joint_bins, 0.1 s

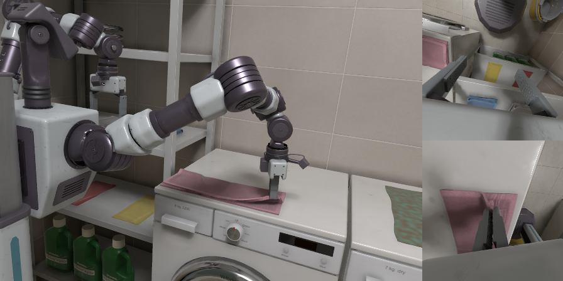R joints -14 125 -5 95 -64 29 -5, 385 -570 26, 3 -3 -100, -93 -36 -2, 5. L joints 155 10 -100 114 -57 58 -154, 309 -11 209, 0 0 -100, 0 100 0, 104. Torso joints 544. Camera -540 -722 445, 90 36 -26, 39 -92 8

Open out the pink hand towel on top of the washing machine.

125 134 135 127 129 128 133 0 128 128 128 128 128 128 128 255 128
